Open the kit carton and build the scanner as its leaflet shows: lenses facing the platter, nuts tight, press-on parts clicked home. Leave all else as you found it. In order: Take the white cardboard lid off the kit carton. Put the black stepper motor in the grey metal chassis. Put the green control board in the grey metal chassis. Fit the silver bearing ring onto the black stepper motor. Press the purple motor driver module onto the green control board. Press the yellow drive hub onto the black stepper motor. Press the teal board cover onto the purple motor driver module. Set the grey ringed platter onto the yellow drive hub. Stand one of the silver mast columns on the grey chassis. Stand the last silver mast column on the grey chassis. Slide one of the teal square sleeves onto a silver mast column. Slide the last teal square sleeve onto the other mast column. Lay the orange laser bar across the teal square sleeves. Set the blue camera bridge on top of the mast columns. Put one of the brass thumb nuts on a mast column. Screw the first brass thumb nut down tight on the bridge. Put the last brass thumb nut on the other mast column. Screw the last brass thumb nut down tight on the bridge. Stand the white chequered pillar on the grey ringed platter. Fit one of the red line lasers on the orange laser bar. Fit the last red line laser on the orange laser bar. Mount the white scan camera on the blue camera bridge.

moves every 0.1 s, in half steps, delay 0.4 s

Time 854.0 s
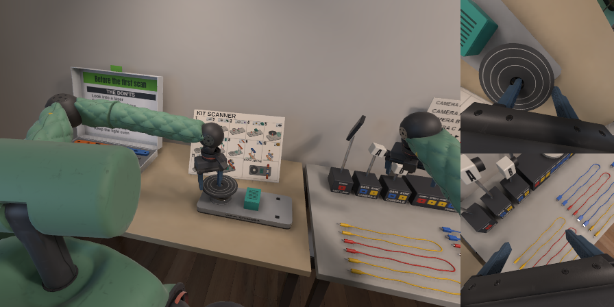C530 R650609409541588524571486431110e638609280 L490650436500600500406500467061e365584446

hold
hold
hold
hold
hold
L497496499
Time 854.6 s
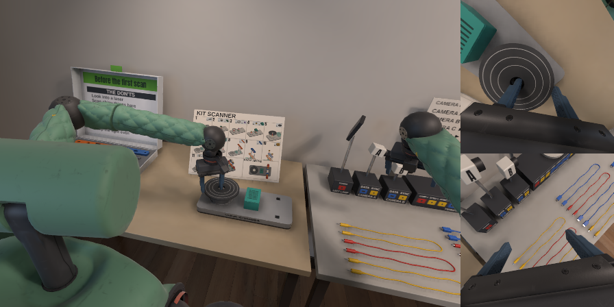C530 R650609409541588524571486431110e638609279 L491652436501600500405500468061e365585447

L497498499502500499500
L497502499
L497504499
L497506499
L497506499
L497506499
L499506498
L499504498
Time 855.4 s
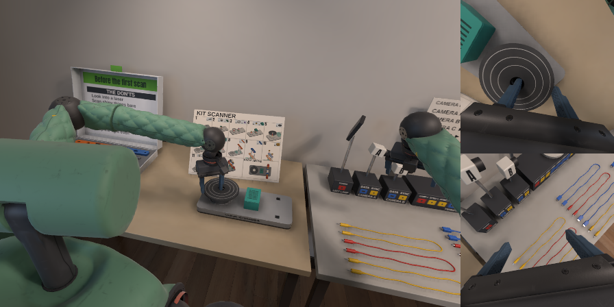C530 R650609409541588524571486431110e638609280 L491653436501600500405501468061e365585447

hold
hold
L496498497500500500510
L496498497500500500506
hold
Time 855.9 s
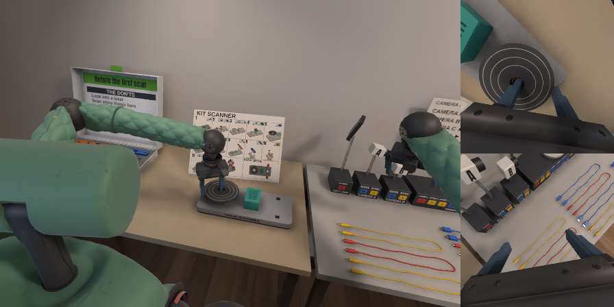C530 R650609409541588524571486431110e638609280 L491655436501600500405501468061e365587447

hold
L496486500
L493464503503496501500e503482496
L472456515505490502500e485474492
L438464538508482503500e454478486
L411480555511478504500e432488483
L401492562511476506500e427496481
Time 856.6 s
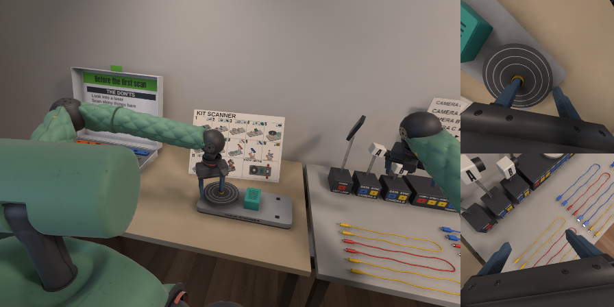C530 R650609409541588524571486431110e638609280 L490653436501600500405501468067e364584446

L401500562511476506500e432500481
L403504561510476507500e438502480
L404502560511476508500e442502481
L401502562511474508500e442506479
L402502559511474508500e446504479
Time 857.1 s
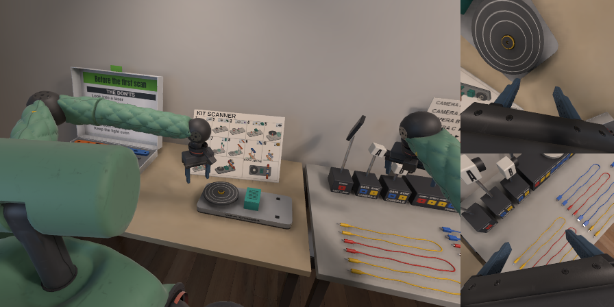C530 R649609409541588524571486431110e638609280 L471647449496600509413501451067e345580441

L400504560511476508500e450504479
L402502559509476509500
L400502560509476509500
L402502559509476509500e463508482
L402502559508476512500e468506484
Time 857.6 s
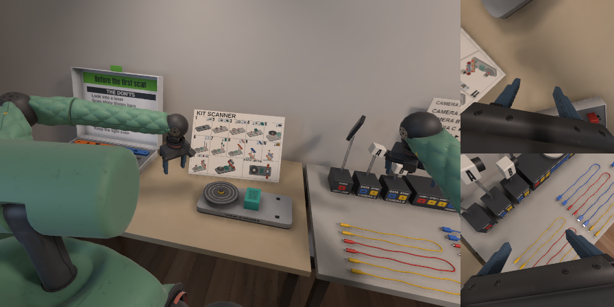C530 R649609409541588524571486431110e638609279 L445649465486598516426501432067e327580433

L402500559508476512500e471508485
L400502560508476512500e474510486
L399502558508474512500e476508487
L403502556507476510500e482508491
L401502557505476511500e486508493
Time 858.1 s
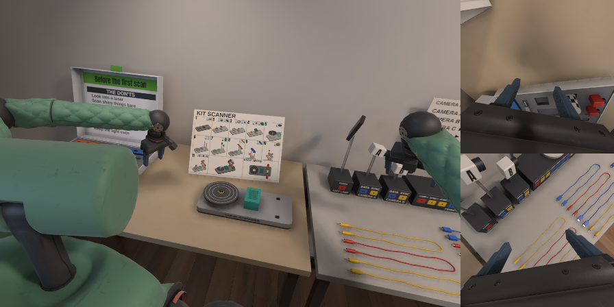C530 R649609409541588524571486431110e638609279 L418650482474595518443500418067e314582427

L401502557506476513500e492508497
L409504551505478511500e496510500
L421506543503480512500e502510504
L440512532502484510500e506512508
L461520520503488505500e510512511
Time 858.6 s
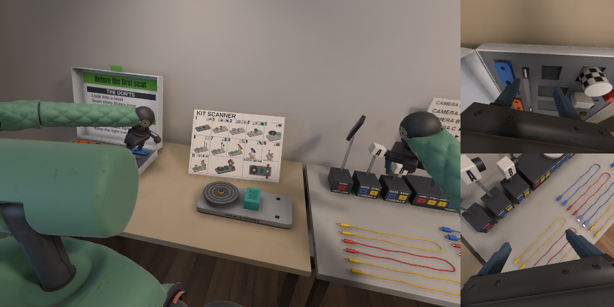C530 R649609409541588524571486431110e638609279 L391652498460591515464500407067e306584422

L478518510502494504500
hold
hold
hold
hold
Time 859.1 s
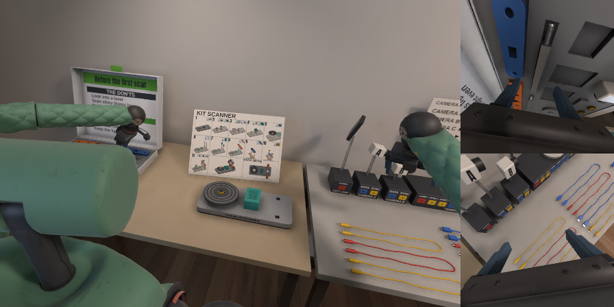C530 R650609409541588524571486431110e638609279 L375656507452587510479500402067e305586422

L497498499500500500460
L497498499500500500460
L499498498500500500460
L499498498500500500463
hold
hold
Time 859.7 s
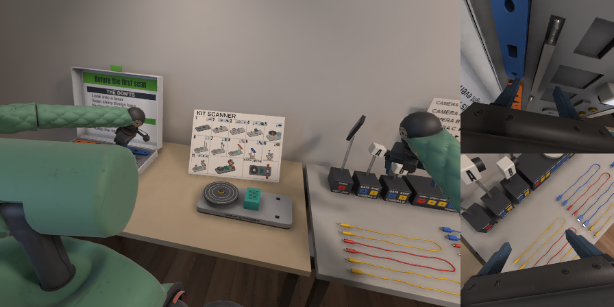C530 R649609409541588524571486431110e638609279 L374656508451586511479500402063e305586422

L497500499
L499510498502498499500
L500518500
L500514500
hold
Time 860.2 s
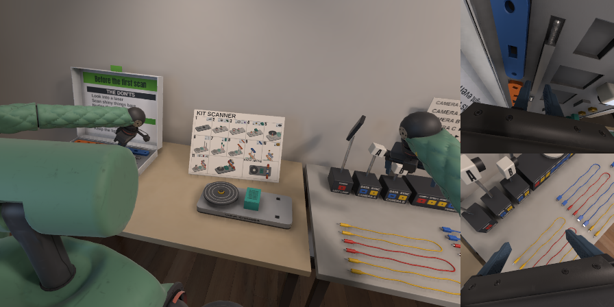C530 R649609409541588524571486431110e638609279 L375656508451586511479500402026e305586422

L498504496499500498500
L496508497
L497506499
hold
hold
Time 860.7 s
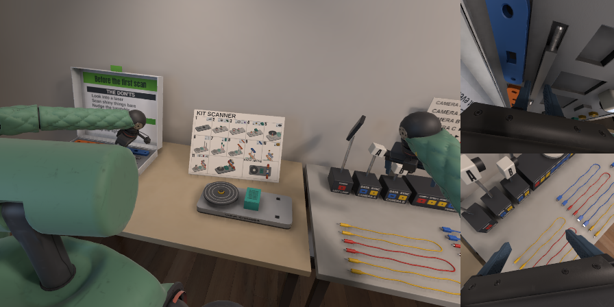C530 R650609409541588524571486431110e638609279 L375660508451587510480500402026e305588423

hold
L497498499500500500483
hold
hold
hold
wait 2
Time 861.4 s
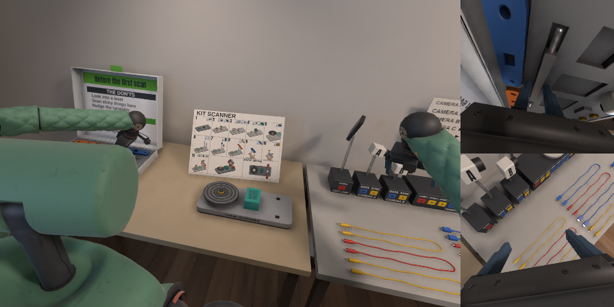C530 R650609409541588524571486431110e638609279 L375661508451587510480500402026e305588423

L499488498500500500495
L499470498
L515450491499492494500
L543432478499482483500e519478507
L570440465496478478500e526484514
L592458457497476475500e534492522
L601480455497476475500e536500525
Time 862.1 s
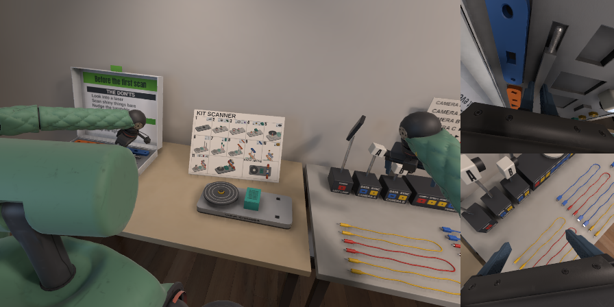C530 R649609409541588524571486431110e638609279 L375657508451587510481500402013e305587422

L607486455499474474500e539502526
L609490454501474473500e536504525
L606492453502476475500e535504523
L606490453503476474500e535506523
L607490455505476473500e535508523
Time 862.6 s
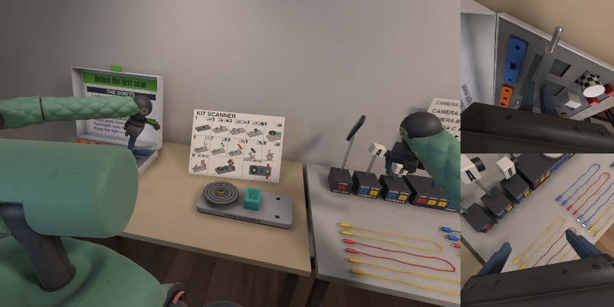C530 R650609409541588524571486431110e638609279 L398646498470595500502500400013e312584426

L606490457506476475500e537504522
L606490457506476475500e540504523
L608490456506476475500e541502523
L609488458508474474500e544502524
L608488456511474475500e546500523
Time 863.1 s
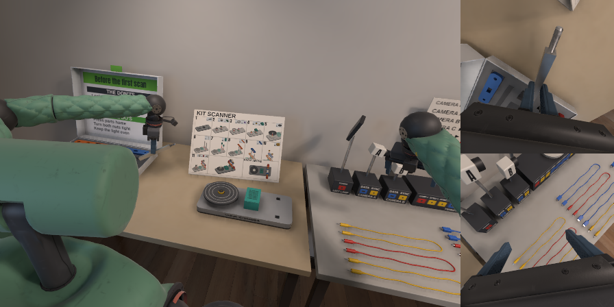C530 R650609409541588524571486431110e638609279 L425644487490600499523501403013e317584429

L607488459513476476500e550498523
L605488460513476476500e555496523
L603488461511476477500e559492523
L607486459514476478500e568486523
L605486460517476479500e577486524
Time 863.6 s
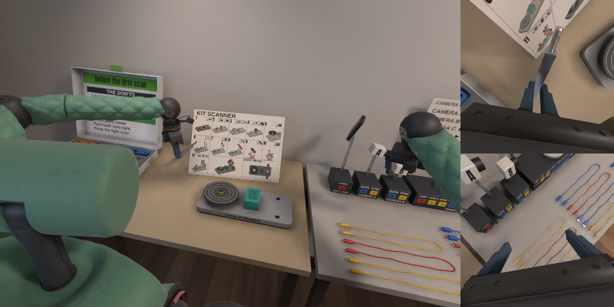C530 R650609409541588524571486431110e638609279 L457641475513599508547501412013e329582435

L603486461517476479500e583484521
L603484461517476479500e591480520
L603484461518476481500e599480518
L603484461520476482500e609478516
L602486459521476484500e618480511
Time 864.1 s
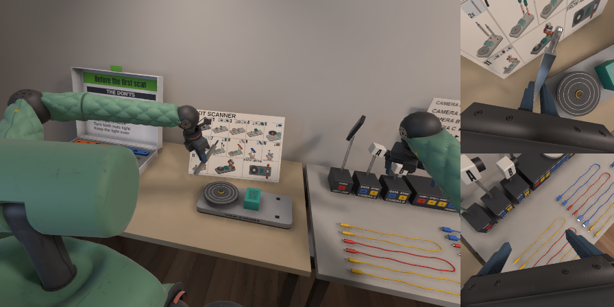C530 R650609409541588524571486431110e638609279 L483638466527593523564501423013e342578439

L600484460521476484500e624480506
L597484462522476485500e629484502
L599482461522476485500e639484495
L600482460523474487500e646484487
L597484462524476489500e648488477
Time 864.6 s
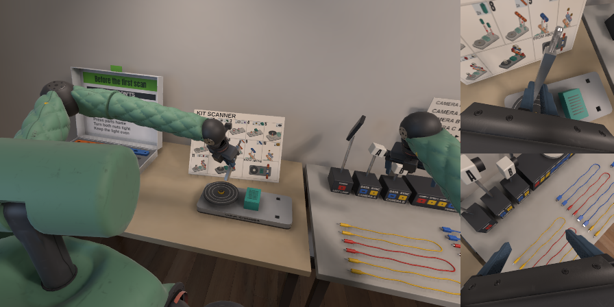C530 R650609409541588524571486431110e638609280 L514635455534581547581500442013e374569443

L597492462524476489500e649494470
L594506461524476489500e655502463
L579522465523478492500
L552540478520480495500
L527548487515486495500
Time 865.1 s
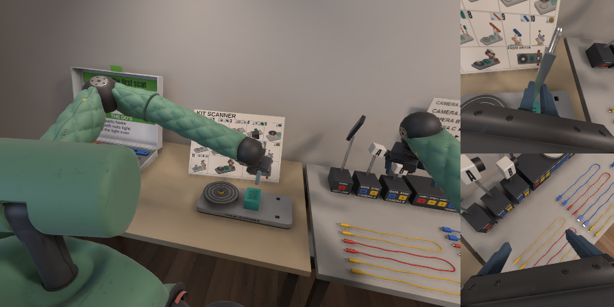C530 R650609409541588524571486431110e638609280 L541631446528566570592500462013e411563438

L508540494510492498500
L496524497e527520496
hold
hold
L499496498
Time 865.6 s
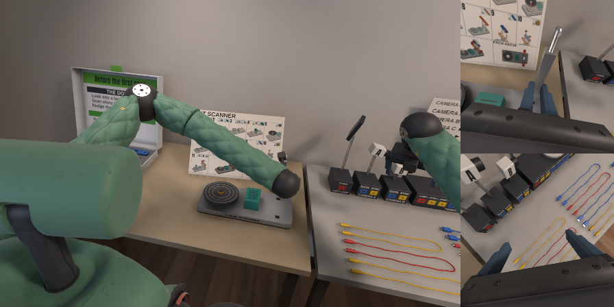C530 R650609409541588524571486431110e638609280 L557641440518551584598500479013e435568432

hold
hold
hold
L497498499
L497500499499500498500
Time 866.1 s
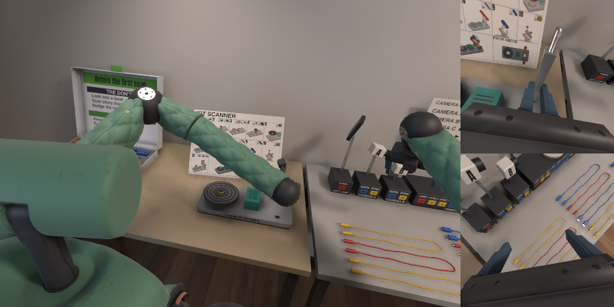C530 R650609409541588524571486431110e638609280 L557643439518550585598500479013e436568432

L497504499
L497506499
L496508497
L496508497
L497506499
L497508499
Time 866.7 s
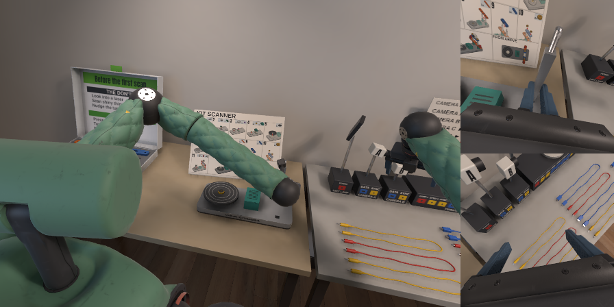C530 R650609409541588524571486431110e638609280 L557644440518550584598500479013e436570432

L497508499
L496506497
L496506497
L497506499e516510497
L497508499
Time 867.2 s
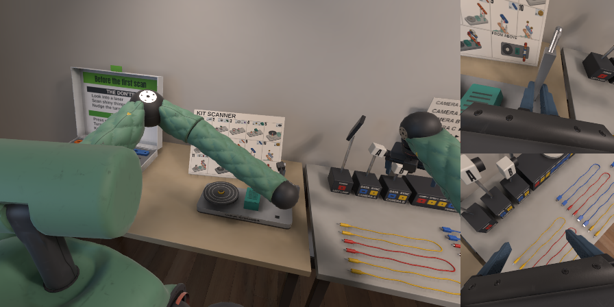C530 R650609409541588524571486431110e638609280 L557647440518550584598499479013e437572433

L497506499
hold
L497500499
hold
hold
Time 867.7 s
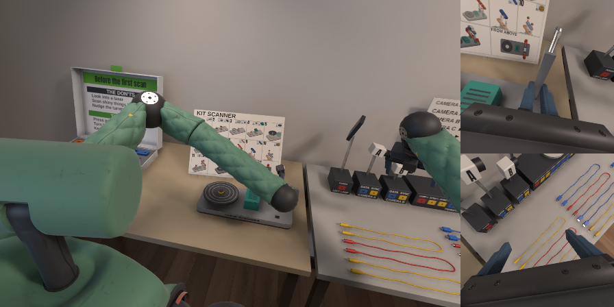C530 R650609409541588524571486431110e638609280 L557650440518550584598499479013e437573433

L497496499500500500500
hold
hold
hold
L497496499500500500513
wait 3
L496494491
L492484473
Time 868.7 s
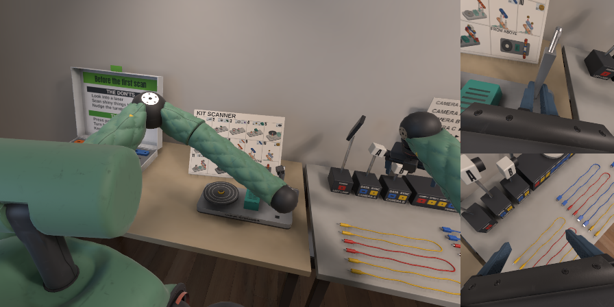C530 R650609409541588524571486431110e638609280 L557650440518550585598500479013e437573433

L478474457497502499500
L453466451490508502500e462480509
L427468466484516503500e424478522
L407482495482520504500e391492535
L396496524481520507500e371506540
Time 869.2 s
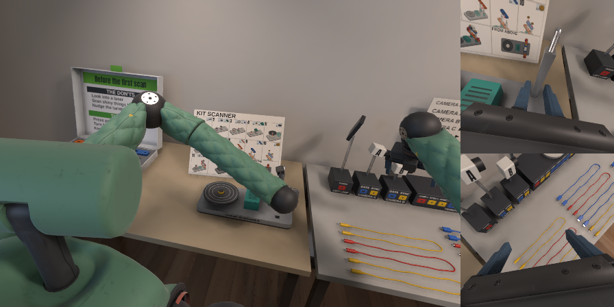C530 R650609409541588524571486431110e638609280 L556648436518550584598500479026e436571433

L396504537480520509500e365512537
L399504538480520509500e363512528
L399504538482520508500e364518521
L399504538482518508500e365520514
L399504538483518510500e370520505
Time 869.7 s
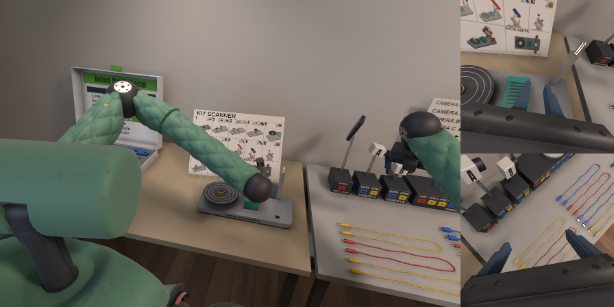C530 R649609409541588524571486431110e638609280 L535644434528563573593500464026e405567441

L397504539483520510500e370518496
L395504540483520510500e373518488
L398504537484520512500e382518484
L399504538484520514500e390520481
L397502539484520514500e399520477
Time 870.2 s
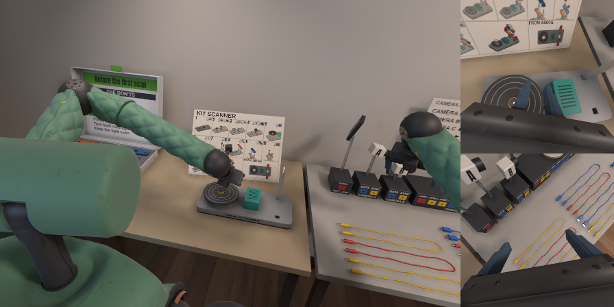C530 R649609409541588524571486431110e638609279 L511646443533575557586500450026e375569443

L397504539484520514500e406520473
L394504538484518514500e412522473
L396502537485518516500e419524474
L396502537487520515500e430524473
L397504539488520517500e437524474
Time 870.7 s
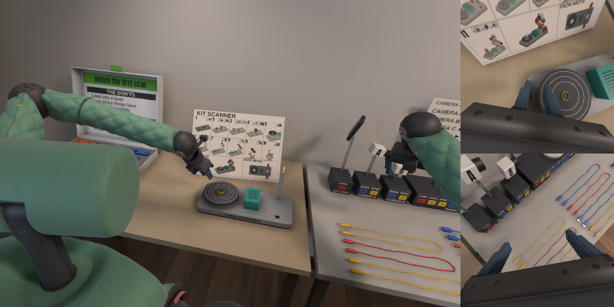C530 R649609409541588524571486431110e638609279 L480648455533587536574500432026e335574435

L393504541488520517500e446520474
L391502542488520517500
L392502539491520518500
L396502537491520518500e465518481
L395502540491518519500e472510482
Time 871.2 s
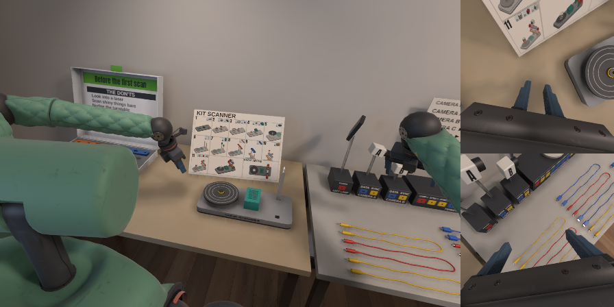C530 R649609409541588524571486431110e638609279 L455649465527594521562500421026e317579428

L395500540491518519500e478510486
L391502542491520519500e478508486
L391502542493520519500e483506488
L391500542494520520500e487506491
L393500541495520522500e490506493
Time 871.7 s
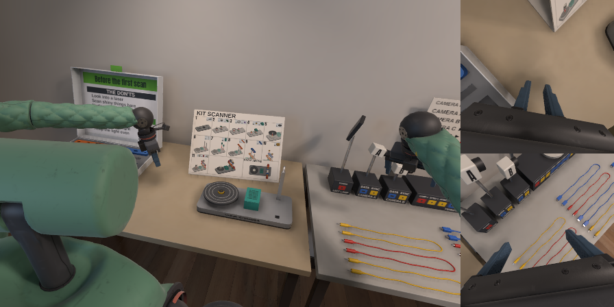C530 R649609409541588524571486431110e638609279 L426650476514599507546500411026e303583420

L394500543497520521500e490504493
L394500543496520520500e493502494
L391500544497520521500e493502494
L394500543499518521500e496504497
L394500543499518521500e496500495
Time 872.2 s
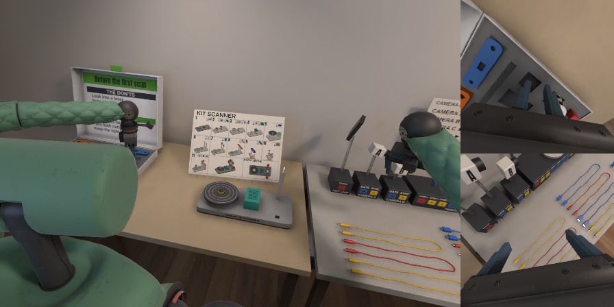C530 R649609409541588524571486431110e638609279 L395651488496600498526499404026e295586413

L393498545501520522500
L391498546501520522500
L390500547501520522500e496504497
L394498547503520521500e499498498
L394496547504520522500e496502497
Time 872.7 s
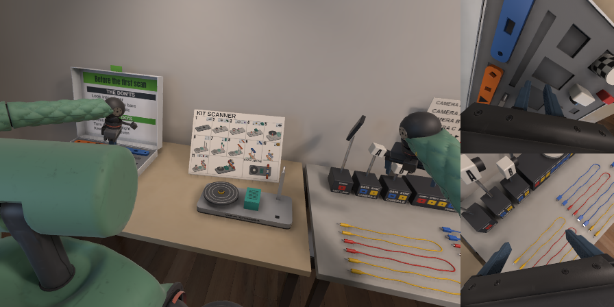C530 R649609409541588524571486431110e638609279 L369652499479598497510499401026e291586410

L397498544504520522500e497504499
L409504538504518518500e497506499
L431508532504514514500e502506504
L455514521505510511500
L476514511504506509500
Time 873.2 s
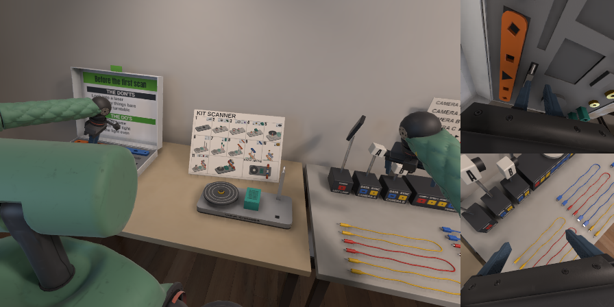C530 R650609409541588524571486431110e638609279 L337652512460591504490499401026e287587406

L491508504
hold
hold
hold
hold
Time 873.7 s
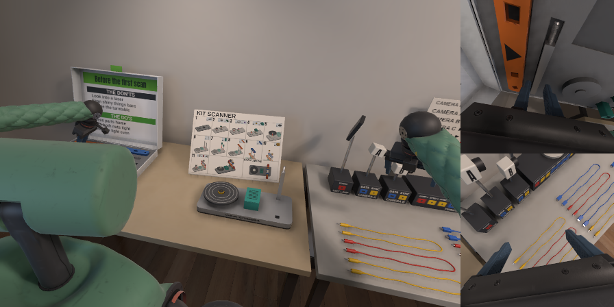C530 R649609409541588524571486431110e638609279 L323656518451587510480500402026e286589405

L499510498
L499520498
L499516498
hold
L499502498
L499508498
